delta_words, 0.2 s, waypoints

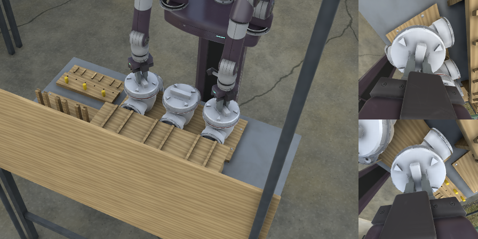R -122 1377 1417, 1 100 0, -87 0 -50, 20. L 215 1377 1264, -1 100 0, -88 -1 -48, 20. Base. Camera 1559, 2 76 65, 100 -3 0

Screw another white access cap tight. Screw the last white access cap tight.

R near 1 cw 28 close 20 L right 0 tipnear 1 cw 27 close 20
